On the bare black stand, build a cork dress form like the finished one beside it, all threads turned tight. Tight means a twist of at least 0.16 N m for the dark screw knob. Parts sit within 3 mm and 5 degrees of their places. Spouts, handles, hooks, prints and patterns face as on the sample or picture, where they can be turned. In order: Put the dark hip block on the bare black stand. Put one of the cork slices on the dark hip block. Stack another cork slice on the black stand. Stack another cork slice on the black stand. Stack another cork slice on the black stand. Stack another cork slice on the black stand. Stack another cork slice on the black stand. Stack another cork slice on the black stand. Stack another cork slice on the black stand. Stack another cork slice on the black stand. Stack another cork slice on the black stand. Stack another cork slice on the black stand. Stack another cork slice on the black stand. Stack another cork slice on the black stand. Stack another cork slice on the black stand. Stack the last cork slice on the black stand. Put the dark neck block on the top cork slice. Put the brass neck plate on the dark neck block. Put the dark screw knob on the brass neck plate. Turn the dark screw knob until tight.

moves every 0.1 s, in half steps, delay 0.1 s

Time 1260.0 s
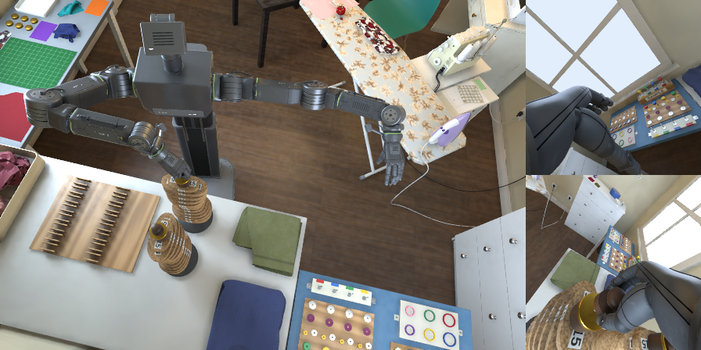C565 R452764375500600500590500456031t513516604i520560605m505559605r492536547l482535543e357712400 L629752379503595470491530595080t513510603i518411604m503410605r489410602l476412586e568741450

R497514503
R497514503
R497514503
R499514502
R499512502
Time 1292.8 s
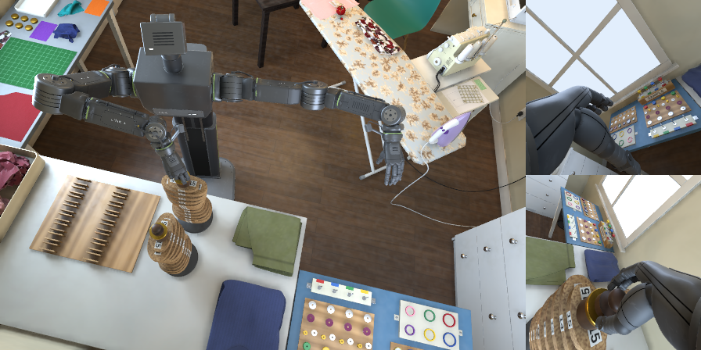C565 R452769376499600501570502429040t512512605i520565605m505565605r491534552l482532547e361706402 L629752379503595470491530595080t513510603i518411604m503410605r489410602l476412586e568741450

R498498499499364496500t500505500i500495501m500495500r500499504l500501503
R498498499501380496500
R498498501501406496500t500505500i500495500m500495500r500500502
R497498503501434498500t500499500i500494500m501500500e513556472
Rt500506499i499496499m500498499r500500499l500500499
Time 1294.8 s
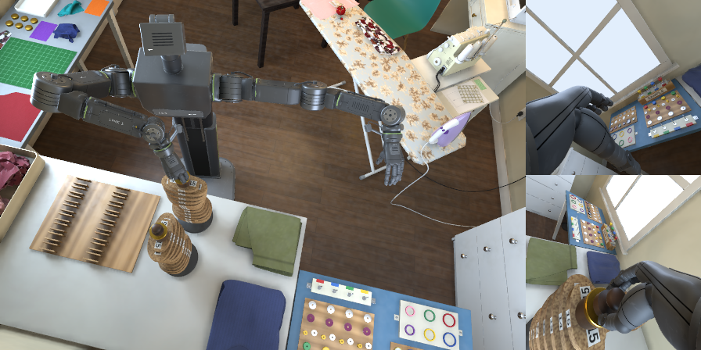C565 R451769376500600501550501413030t511517604i520560606m506559605r492534548l482534544e369697406 L629752379503595470491530595080t513510603i518411604m503410605r489410602l476412586e568741450

R500496500498648501500
R498496501498648501500
R498496501498638501500
R499496502499620502500e615498527
R501496502499594502500t504513498i499494499m500495499e599494537
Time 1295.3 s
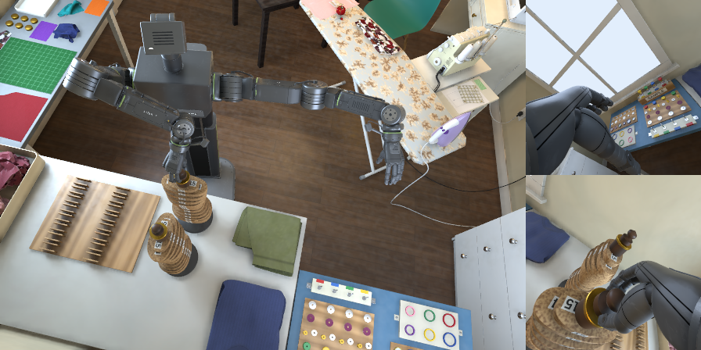C565 R451769376501600501454501411030t511517605i520559605m505559605r492535547l482535543e394690411 L629752379503595470491530595080t513510603i518411604m503410605r489410602l476412586e568741450

R501496502498566501500t501500500i500500501m500499500e579492540
R501496502500540500500t500499500i500501500m500501500
Rt501499500i500501500m500501500
R498498501500510500500t501499499i500502499m500501499
Rt501498500i500503500m500502500
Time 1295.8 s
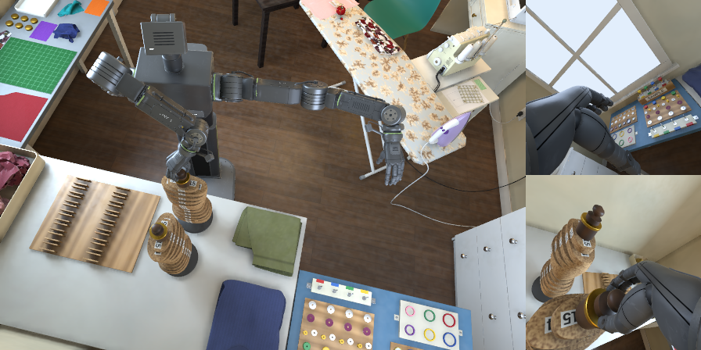C565 R452769376500600500420500440034t510514605i520561606m504561605r492535547l482535543e408689416 L630752379503595470491530595080t513510603i518411604m503410605r489410602l476412586e568741450

Rt501497500i500504500m500505500r500499503l500499503
Rt501498500i500503500m501504500l500499502
R497498505500498500500t501500500m501502500r500498504l501498505
R495500505500490500500t501501500r500500505l500499503
R495500505500476500500r500500504l500500503e480502487
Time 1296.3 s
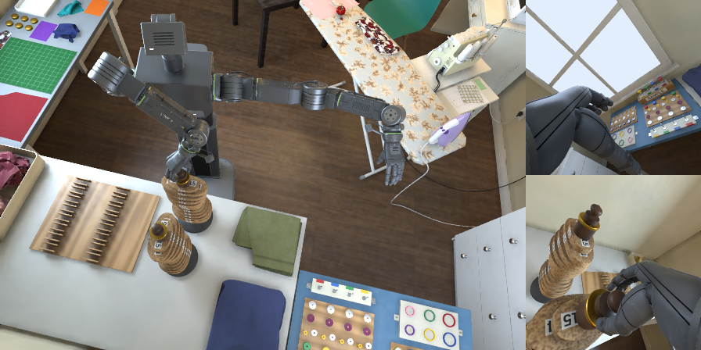C565 R452768375500600500419500442041t512512604i520565606m505566605r492534551l482534546e408689416 L629752379503595470491530595080t513510603i518411604m503410605r489410602l476412586e568741450

R495500505500452500500l500500501e450508470
R497500503500426500500r500500502l501499502e424512457
R497500503500398500500
R497498503499378498500l500500501
R497498505499366498500
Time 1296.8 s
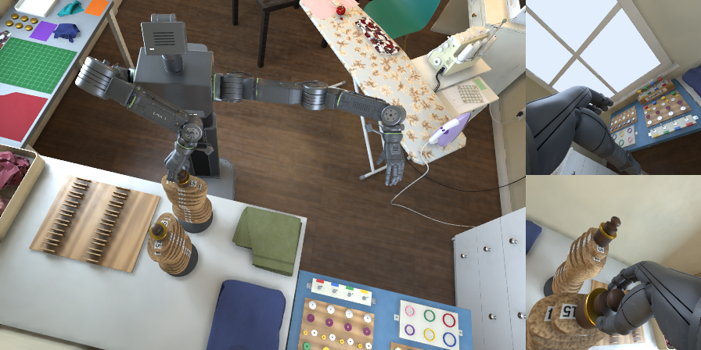C565 R451769376500600500452500413041t512512604i520566606m505566605r492534556l482532550e393691410 L629752379503595470491530595080t513510603i518411604m503410605r489410602l476412586e568741450

R498498507499362498500
R500498506498360501500
R499500504498360501500e376560470
R497500503498360499500
R497500503499362498500t500503500i500497500m500497500
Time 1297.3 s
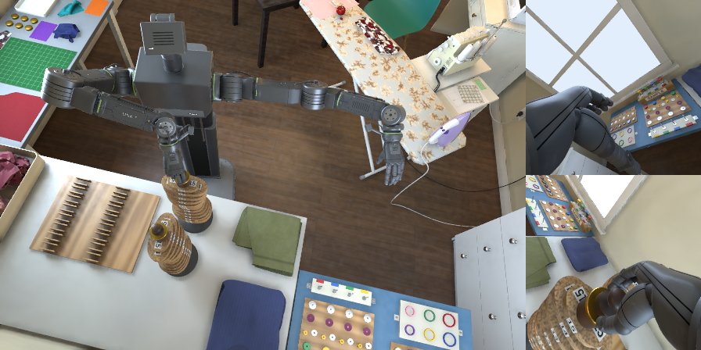C565 R452769376499600501534501406041t512512604i520566606m505566605r492534556l482533550e372697405 L629752379503595470491530595080t513510603i518411604m503410605r489410602l476412586e568741450

R496498501499376496500t500505500i500495500m500495500
R496498501499394496500t500505500i500495500m500495500
R498498501499424496500t500505500i500494500m500501500e469566471
R499498502499450498500i500497499m500498499
R499498502499482498500t500512497i499493498m500493498r500500498l500500499
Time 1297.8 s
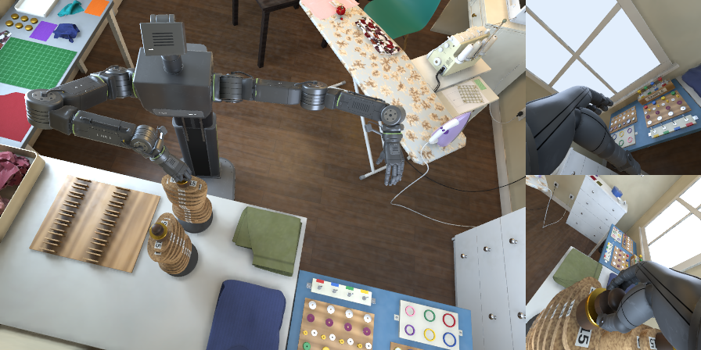C565 R452769376500600500593500464034t513516605i520561606m505563605r492534556l482533550e356714398 L629752379503595470491530595080t513510603i518411604m503410605r489410602l476412586e568741450

R497498503500508500500t501521494i499490497m500489497l501500498
R496498501500542500500t500517496i499492498m500493498r500500497
R496498501500572500500l501500498
R498498501500602500500m499493498r500500498l500500498e559406540
R498498501500622500500t501517496m499492498r499500498l500500498
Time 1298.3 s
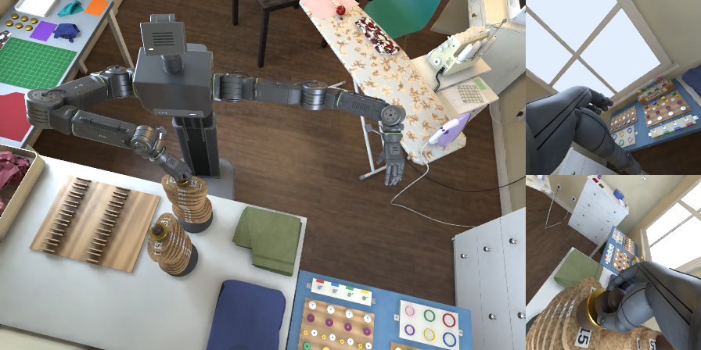C565 R452769376499600500585501447031t512517604i520560605m506562605r492534553l483533547e360707402 L629752379503595470491530595080t513510603i518411604m503410605r489410602l476412586e568741450

R496498501499634498500i499491499r499500498l500500498e607408541
R496498499499640498500t502520495i499490498m500491497r500500498
R496496499498642499500t502522494i499489498m500489497r500500498l500501498e632440535
R494498500498642499500t502523493i498489497r500501498
R494496500498642501500e642468534
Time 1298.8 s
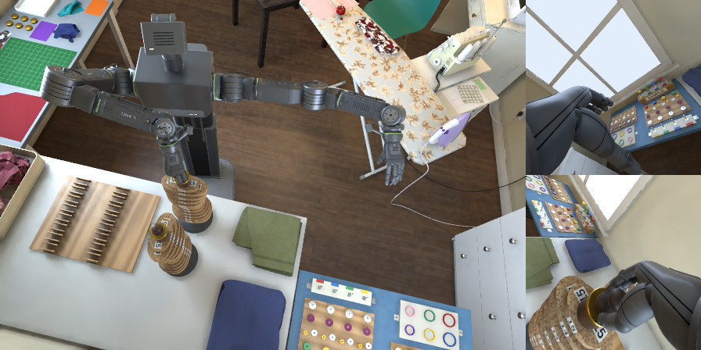C565 R452769376500600501519501402030t512518604i520560605m506561605r492533550l482533545e377694408 L630752379503595470491530595080t513510603i518411604m503410605r489410602l476412586e568741450

R494496502498638501500t502523493r500501499l500501499e627492517
R494496502498626501500e616496522
R493498504500606500500t501518495i499492498m499493497e604496532
R493496504500578500500t500506499i500497499m500497499e585492537
R495496504500550500500t500499500i500501500m500501500l500499501e560494531
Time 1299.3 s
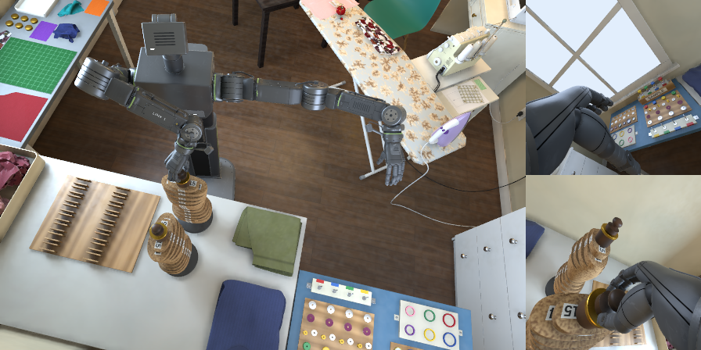C565 R452769376500600500434500425031t512517604i520559605m505561605r492535548l482535543e401690413 L630752378503595470491530595080t513510603i518411604m503410605r489410602l476412586e568741450

R495496505500518500500i500502500m500502500
R495498504500490500500t500499500i500502500m500502500e494504493
R497500503500456500500t500499500i500502500m500503500e457510470
R498500501500426500500t500497500i500503500e426516456
R498500501499398498500
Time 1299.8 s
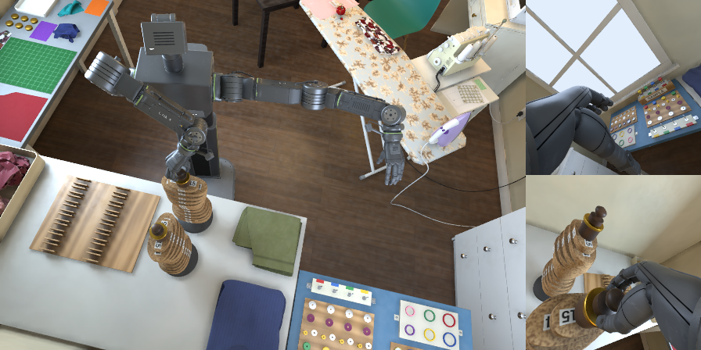C565 R451769376500600500425500434036t512514605i520562605m505563605r492535548l482534544e405689415 L630752379503595470491530595080t513510603i518411604m503410605r489410602l476412586e568741450

R499500502499378498500r500500502l501500501
R499498504498366499500t500500499i500501500m500501500r500498503l501499502
R500498506498362499500t500501500i500501500r500499505l501498502
R500498506498360499500l500499502
R498500507499360498500r500501503e373560468
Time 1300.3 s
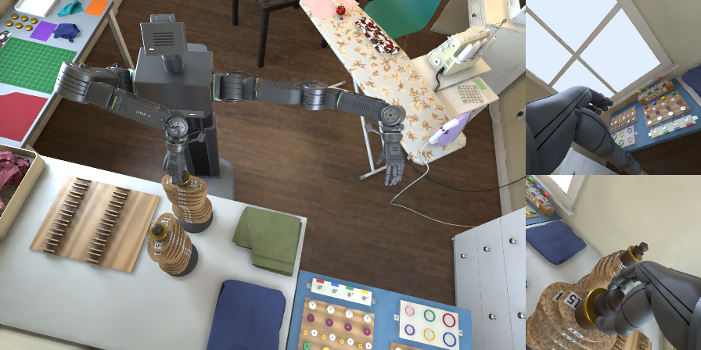C565 R452769376500600500496500400040t513512604i520565605m505565605r492533551l482533546e383692408 L629752379503595470491530595080t513510603i518411604m503410605r489410602l476412586e568741450

R497500505499360498500r500500502l500500501
R497498503499360498500l500500501
R496498501498360499500r500500501l500500501
R496498501497362497500l500500501
R498498499499376496500l500500501
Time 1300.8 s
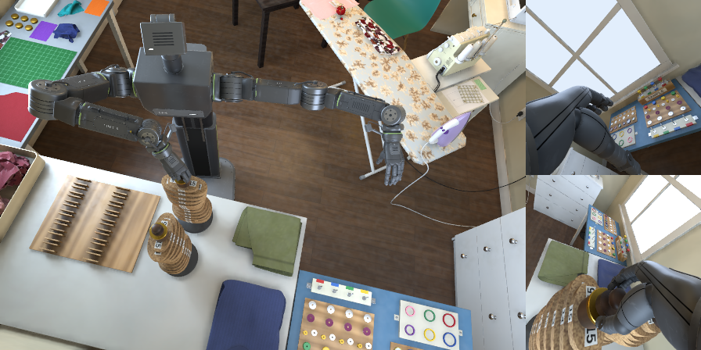C565 R452769376498600500585502448040t513513605i520565605m505566605r492534555l482532548e357712399 L629752379503595470491530595080t513510603i518411604m503410605r489410602l476412586e568741450

R498498501501394496500t500503500i500497500m500498500l500501502e489600453
R498498501501422496500t500505500i500495500m500496500
R497500503501446498500t500505500m500495500
R497500505t500505500i500496500m500496500
Rt500501500i499500500m499500500
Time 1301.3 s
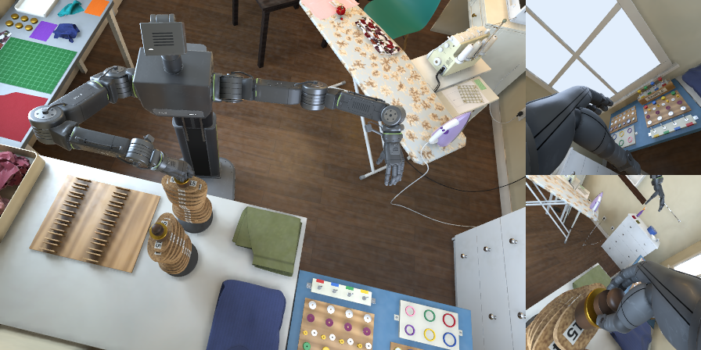C565 R452769376500600500600500504034t513516605i520562605m505562605r492534555l482533550e356725393 L629752379503595470491530595080t513510603i518411604m503410605r489410602l476412586e568741450

Rt500510498i499496499m500496499r500500499l501500499
Rt501519495i499492498m500492497r500500497l501500498
Rt502524493i499489498m500489497
Ri499489498m500489497l500500498
Rt501523493i499488497m500488496r500500498l500500498
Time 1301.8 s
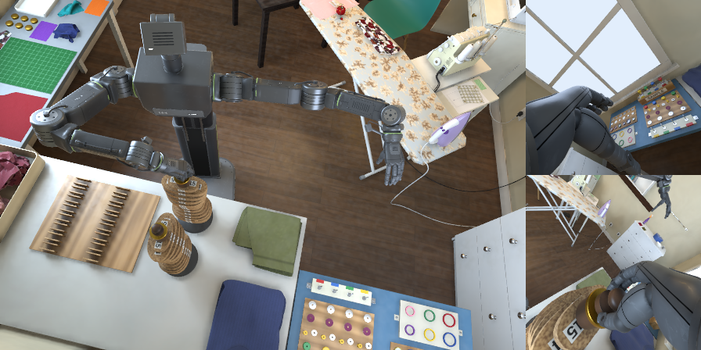C565 R451769376500600500600500510030t513518604i520560605m505562605r492534552l482533548e356726392 L629752379503595470491530595080t513510603i518411604m503410605r489410602l476412586e568741450

Rr500500498
Rr500500498l500500498
hold
R499498502r500500498l500501498
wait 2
R499498502500522500500t503535486i498483495m499483494r499501499l500501499
R501498502500544500500t505542479i497478493m499479491e495460518
R501498502499562498500t505543478m499478491l500501499
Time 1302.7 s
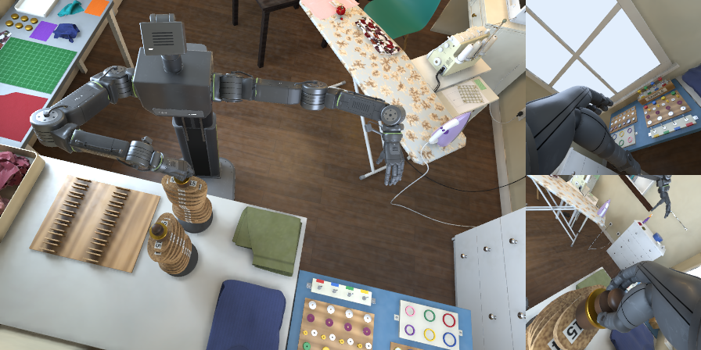C565 R452769376500600501600500508030t513518604i520560605m505561605r492534549l482535544e357726393 L629752379503595470491530595080t513510603i518411604m503410605r489410602l476412586e568741450

R499498502499570498500t505544477i497477492m499477490r500501499
R498496501499572498500e510424537
R500496500500572500500
R500498500500572500500
R498498501500572500500
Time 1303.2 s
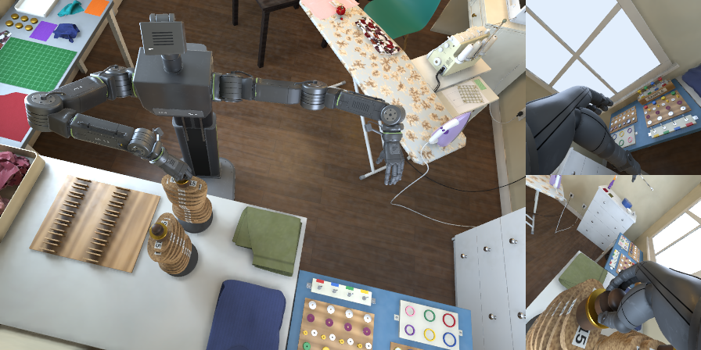C565 R452769376500600500591500458029t512518605i520559605m506561605r492535547l482536543e358710400 L629752379503595470491530595080t513510603i518411604m503410605r489410602l476412586e568741450

R498496501499572498500
R498498501500574500500e551438528
R498496501500574500500
R498496501500574500500
R496496501500574500500t507544476r500501499
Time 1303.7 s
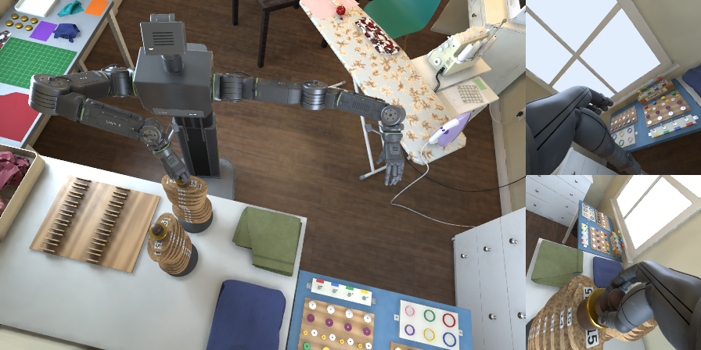C565 R452769376500600500564500423029t512518605i520559605m506561605r492535547l482536543e365700405 L629752379503595470491530595080t513510603i518411604m503410605r489410602l476412586e568741450

R496496501499574498500e570460520
R496496501500574500500
R496496501500574500500
R496496501498572501500
R496496501498572501500
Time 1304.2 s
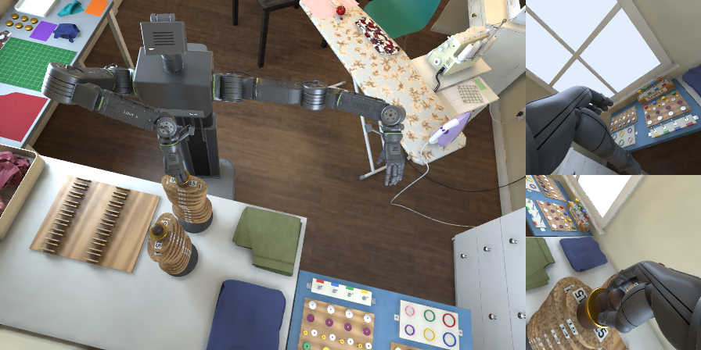C565 R452769376500600501518501402029t512519604i520559605m506561605r492536547l482536543e378693408 L630752379503595470491530595080t513510603i518411604m503410605r489410602l476412586e568741450

R496496501500572500500e575486515
R494496502500572500500
R495498504500482500500t511544476m498476489
hold
Rt514545476i497480492
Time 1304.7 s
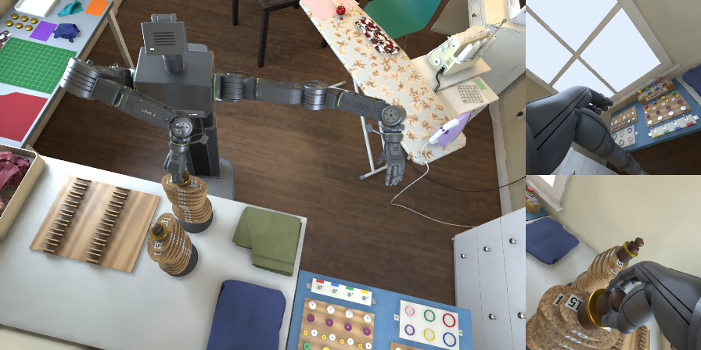C565 R452769376500600500477500403028t507519604i521557605m507561605r492536547l482536543e389690411 L630753379503595470491530595080t513510603i518411604m503410605r489410602l476412586e568741450

hold
hold
R501498502500510500500t506545476i495477492
R500498500500522500500
R498498501500532500500
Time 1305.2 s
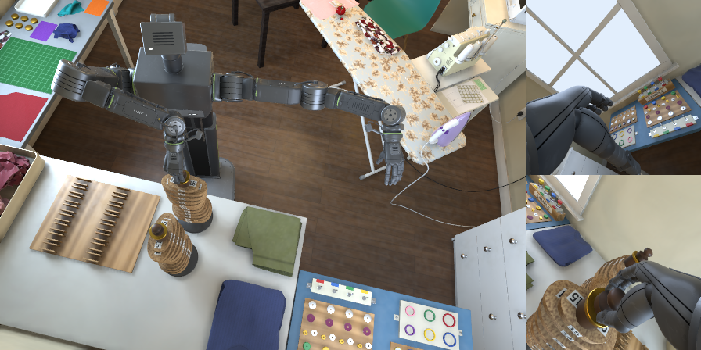C565 R452769376500600500494500400029t514518605i521559605m507560605r492536547l482536543e385691410 L629752379503595470491530595080t513510603i518411604m503410605r489410602l476412586e568741450

R498498501500536500500
R496498501500528500500
hold
hold
Rt513545476i497479492
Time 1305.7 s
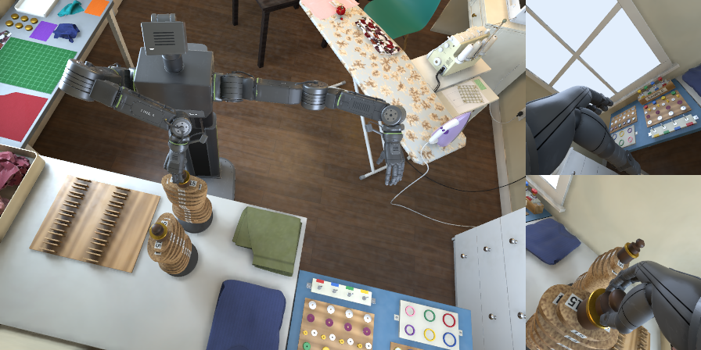C565 R452769376500600500477500403028t509518604i520558605m507561605r492536547l482536543e389691410 L630752379503595470491530595080t513510603i518411604m503410605r489410602l476412586e568741450

hold
hold
Rt507526492i497489497m498487496
Rt499500500i499500500m500499500
Rt499499500i499501500m500501500
Rt500499500i500502500m500501500
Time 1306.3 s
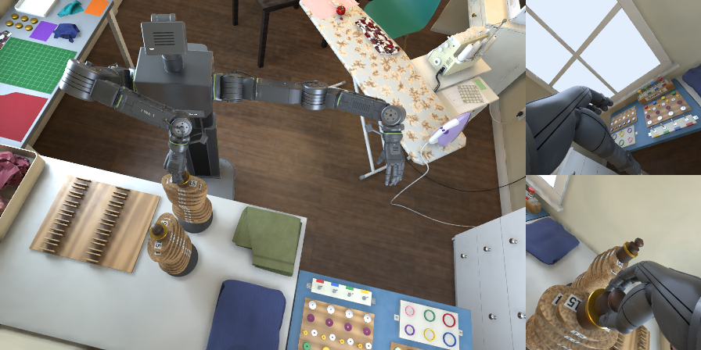C565 R452769376500600500476500403032t509516605i521559605m507562605r492536547l482536543e389691410 L630752379503595470491530595080t513510603i518411604m503410605r489410602l476412586e568741450

R497498503i500502500m500502500
Rt501499500i500502500m500503500
Rt502493499i499507500m500507500r500499503l500498502
Rt503494499m499505500l500499503
Rt503498500i499503500m498501500r500499506l500498504
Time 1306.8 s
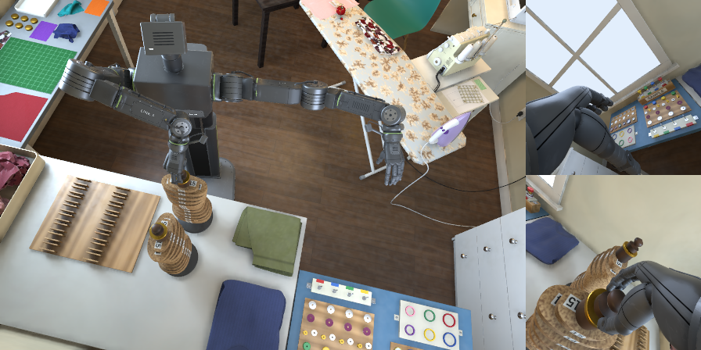C565 R452769376500600500476500403043t510511604i521565606m507568605r492535548l482534544e389691410 L629752379503595470491530595080t513510603i518411604m503410605r489410602l476412586e568741450

Rt502502501m499498500r500500504l500500503
R497494503t501496501i500506500m499504500r500500502l500500502
R497486503t500492500i500510500m500509500r500500502
R497468503l500500501e495490512
R497448503e490486517
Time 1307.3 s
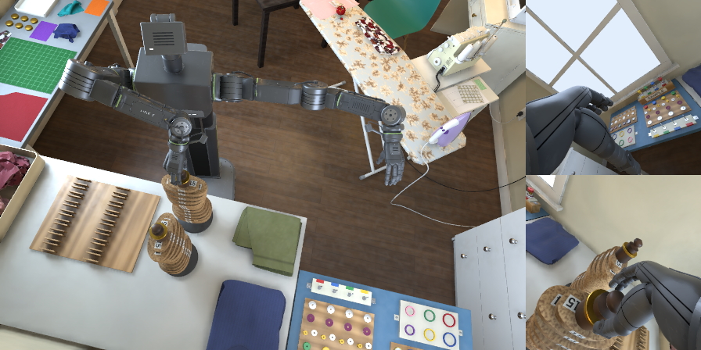C565 R452768376500600500476500403056t512505605i520574606m506574606r492535553l481534548e389690410 L629752379503595470491530595080t513510603i518411604m503410605r489410602l476412586e568741450

R493432504r500500501e485478529
R486426510r500499501l501499502e482470542
R470432521r500499501e470466550
R449442535l501500501e452468551
R430454546e431476550
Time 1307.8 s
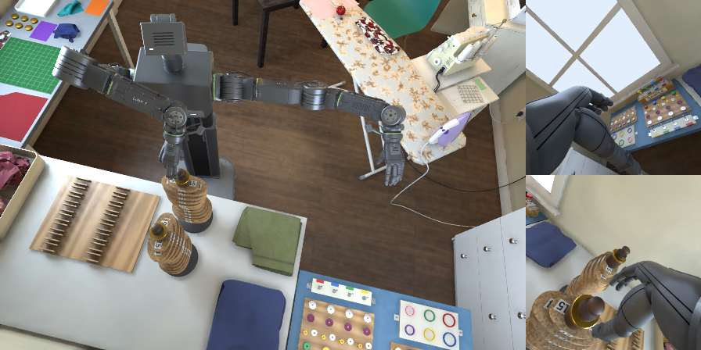C565 R449754378500600500476500403061t512502604i520576606m506576606r492534555l482533550e383684419 L630752379503595470491530595080t513510603i518411604m503410605r489410602l476412586e568741450

R414464557e416484550
R409470560e408492550
R407472561l500499500e406498551
R417476554e417502545
R435482543e435504536
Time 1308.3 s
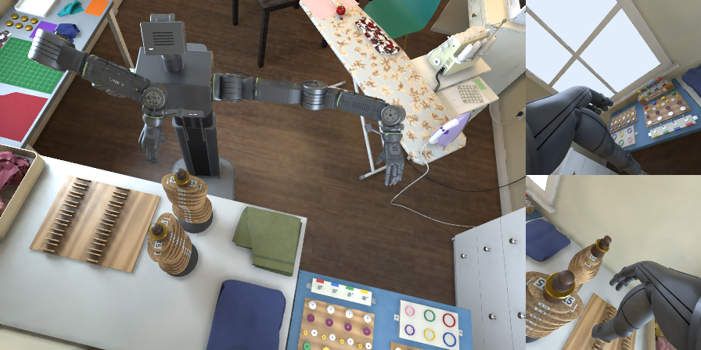C565 R433748387500600499476499403061t512502604i520576606m506576606r492534555l482533550e369682427 L629752379503595470491530595080t513510603i518411604m503410605r489410602l476412586e568741450

R458490530
R478494516
hold
hold
hold
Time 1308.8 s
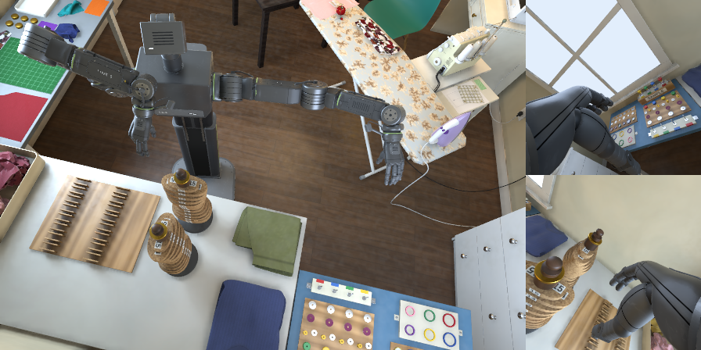C565 R427746392500600500476500403061t512502604i520576606m506576606r492534555l482532550e360683432 L629752379503595470491530595080t513510603i518411604m503410605r489410602l476412586e568741450

hold
hold
hold
R497500503
hold
hold
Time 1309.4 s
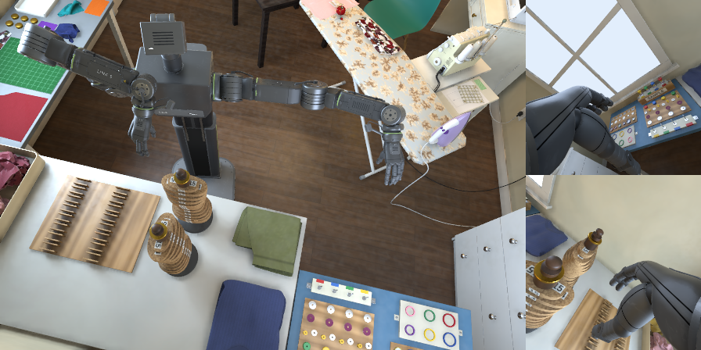C565 R427746392500600500476500403061t512502604i520576606m506576606r492534555l482532550e359683432 L629752379503595470491530595080t513510603i518411604m503410605r489410602l476412586e568741450

hold
hold
hold
hold
hold
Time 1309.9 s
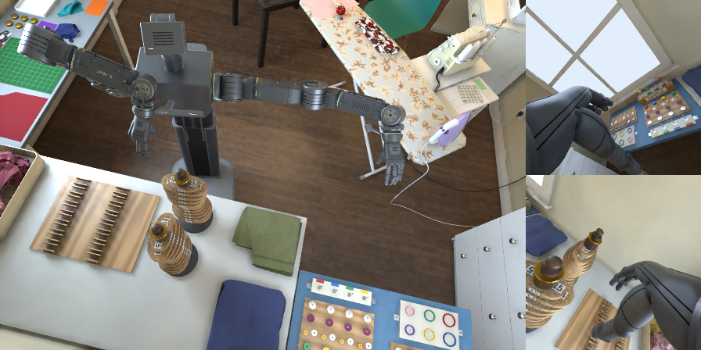C565 R427746392500600500476500403061t512502604i520576606m506576606r492534555l482532550e359683432 L629752379503595470491530595080t513510603i518411604m503410605r489410602l476412586e568741450

done
